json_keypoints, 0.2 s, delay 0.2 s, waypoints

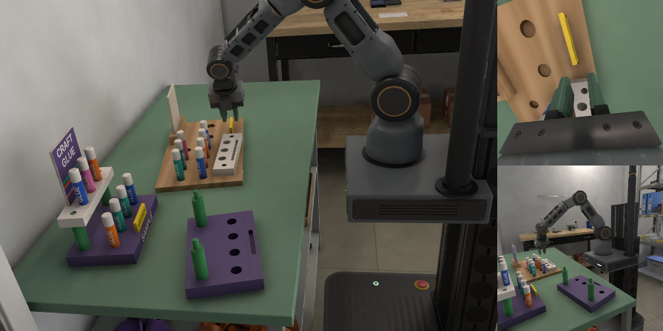R 513 -154 96, 2 -32 -95, -100 -8 0, 24. Base. Camera 197 1151 678, 18 -85 -49, -98 -15 -10
{"arm": {"points": [510.0, -115.9, 209.7, 534.8, -152.4, 95.9, 491.2, -156.0, 96.0]}, "base": [0.0, 0.0, 0.000]}

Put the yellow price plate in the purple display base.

{"arm": {"points": [523.4, -167.4, 181.4, 551.6, -206.9, 69.5, 508.4, -213.6, 69.5]}, "base": [0.3, 0.0, -0.001]}
